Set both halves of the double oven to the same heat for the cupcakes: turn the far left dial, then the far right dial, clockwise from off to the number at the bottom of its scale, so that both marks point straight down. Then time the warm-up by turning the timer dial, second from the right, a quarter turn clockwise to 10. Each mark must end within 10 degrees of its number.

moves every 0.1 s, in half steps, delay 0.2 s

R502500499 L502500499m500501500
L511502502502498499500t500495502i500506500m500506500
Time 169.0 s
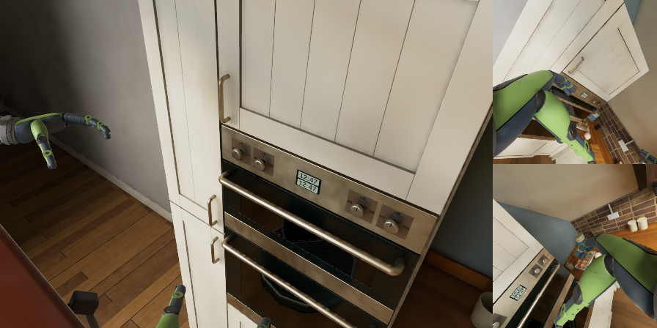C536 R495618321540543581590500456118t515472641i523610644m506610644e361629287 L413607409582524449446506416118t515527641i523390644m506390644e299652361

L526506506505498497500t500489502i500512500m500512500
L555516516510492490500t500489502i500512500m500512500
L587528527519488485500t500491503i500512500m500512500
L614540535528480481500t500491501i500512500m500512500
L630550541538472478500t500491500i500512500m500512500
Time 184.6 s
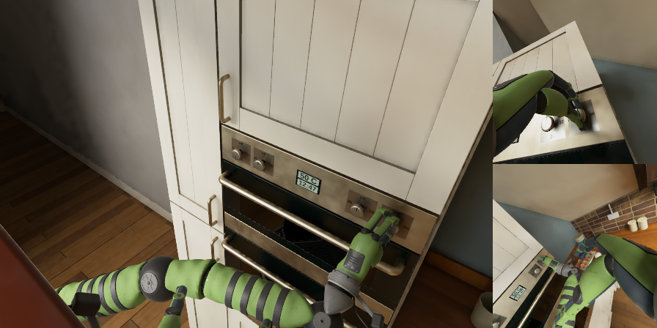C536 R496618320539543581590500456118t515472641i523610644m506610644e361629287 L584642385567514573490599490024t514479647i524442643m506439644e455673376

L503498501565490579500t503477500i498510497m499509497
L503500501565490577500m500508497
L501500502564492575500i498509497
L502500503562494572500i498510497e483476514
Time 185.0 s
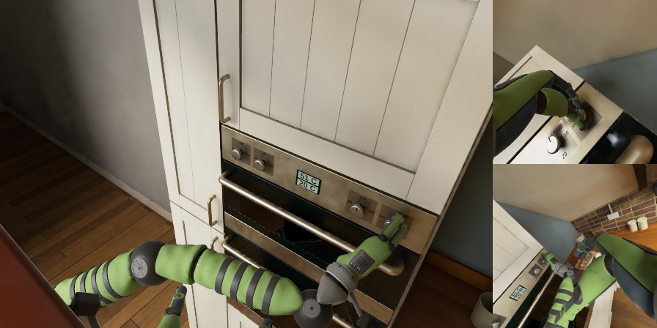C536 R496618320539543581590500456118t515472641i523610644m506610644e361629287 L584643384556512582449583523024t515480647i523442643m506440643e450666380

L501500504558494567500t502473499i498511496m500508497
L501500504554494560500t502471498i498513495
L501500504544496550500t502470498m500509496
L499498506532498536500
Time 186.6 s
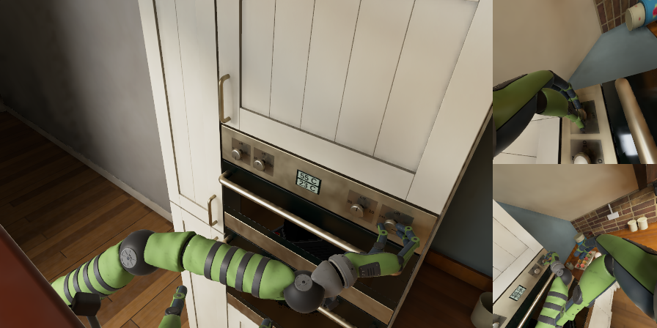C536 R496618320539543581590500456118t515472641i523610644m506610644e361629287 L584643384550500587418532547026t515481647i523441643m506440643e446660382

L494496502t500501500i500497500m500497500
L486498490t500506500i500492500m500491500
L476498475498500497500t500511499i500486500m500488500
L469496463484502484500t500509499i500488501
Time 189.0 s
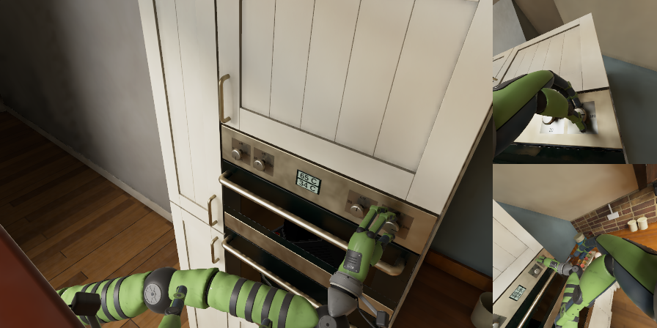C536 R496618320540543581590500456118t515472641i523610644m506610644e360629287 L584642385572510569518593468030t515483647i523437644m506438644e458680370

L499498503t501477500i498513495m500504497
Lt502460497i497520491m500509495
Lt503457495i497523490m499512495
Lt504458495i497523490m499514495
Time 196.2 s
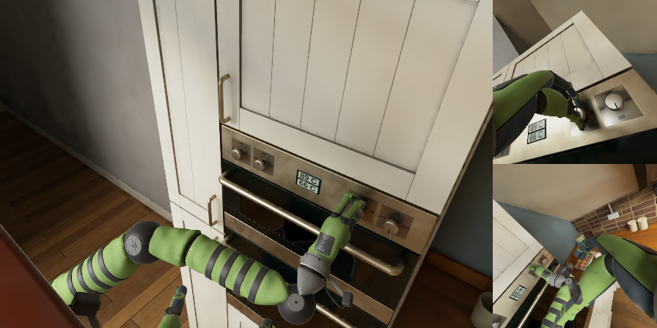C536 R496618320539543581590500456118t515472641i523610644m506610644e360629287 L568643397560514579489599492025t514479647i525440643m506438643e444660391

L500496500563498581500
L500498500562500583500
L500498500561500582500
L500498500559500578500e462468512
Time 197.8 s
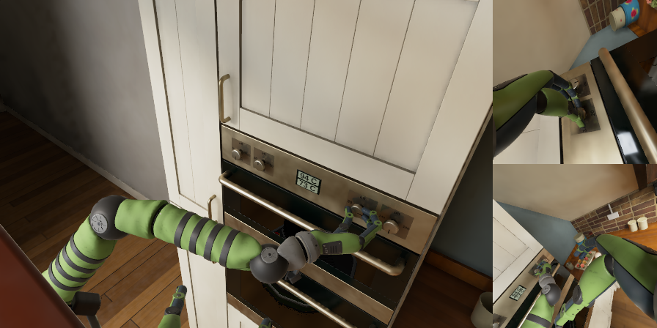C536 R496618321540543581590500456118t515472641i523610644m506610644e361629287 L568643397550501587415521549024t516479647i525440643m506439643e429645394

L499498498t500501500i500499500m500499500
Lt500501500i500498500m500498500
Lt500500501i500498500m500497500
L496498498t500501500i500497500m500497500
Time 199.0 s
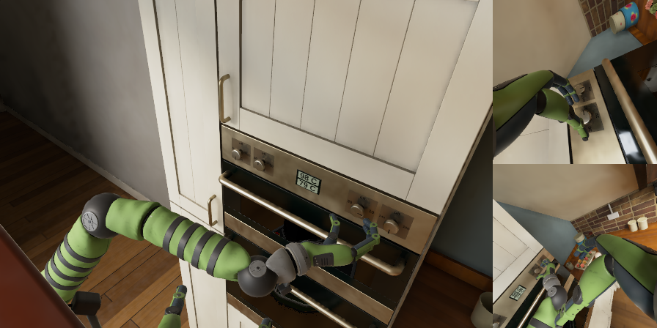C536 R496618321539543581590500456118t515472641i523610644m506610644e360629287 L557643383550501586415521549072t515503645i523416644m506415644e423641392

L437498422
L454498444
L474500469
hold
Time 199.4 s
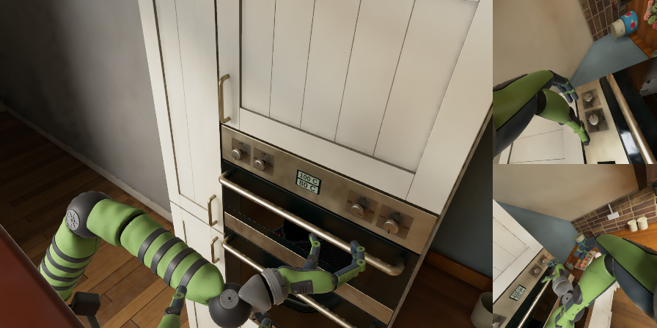C536 R496618320539543581590500456118t515472641i523610644m506610644e361629287 L548643371550501586415521549075t515504644i523415644m506414643e419638389

hold
hold
hold
hold
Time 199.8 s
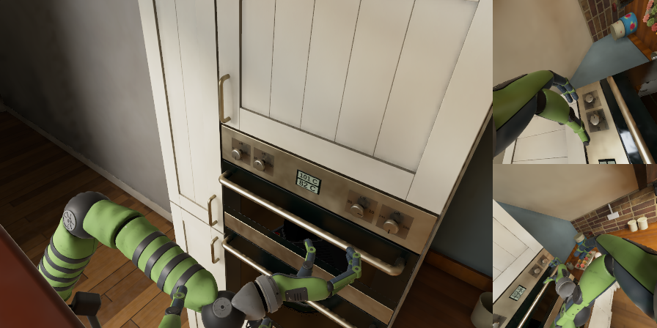C536 R496618321539543581590500456118t515472641i523610644m506610644e361629287 L547643370550501587415521549075t515504644i523415644m506414643e419637388

hold
hold
hold
hold
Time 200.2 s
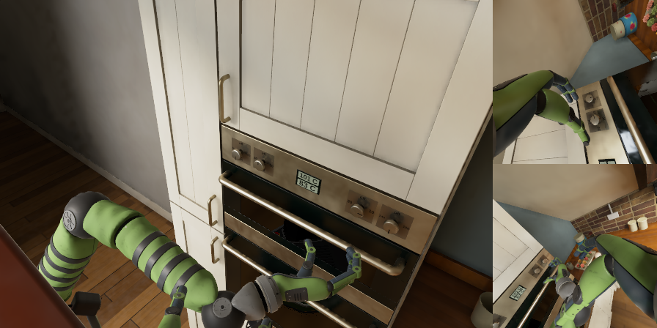C536 R496618321539543581590500456118t515472641i523610644m506610644e361629287 L547643370550501587415521549075t515504644i523415644m506414643e419637388

hold
hold
hold
hold
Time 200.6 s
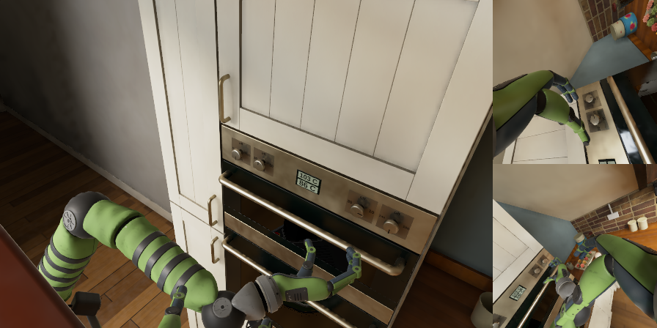C536 R496618321539543581590500456118t515472641i523610644m506610644e361629287 L547643370550501587415521549075t515504644i523415644m506414643e419637388

hold
hold
hold
hold
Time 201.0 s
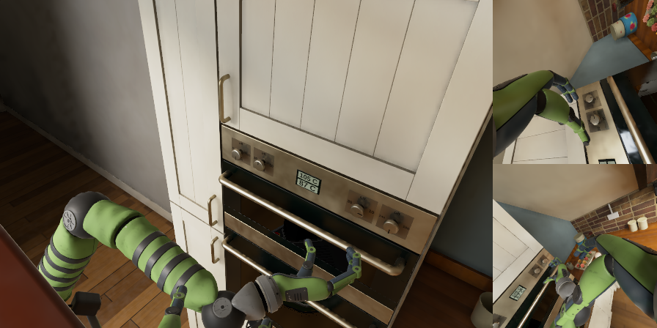C536 R496618321539543581590500456118t515472641i523610644m506610644e361629287 L547643370550501587415521549075t515504644i523415644m506414643e419637388

hold
hold
hold
hold
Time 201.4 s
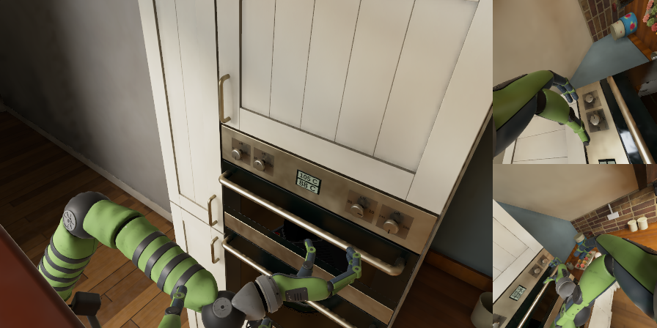C536 R496618321539543581590500456118t515472641i523610644m506610644e361629287 L547643370550501587415521549075t515504644i523415644m506414643e419637388

done
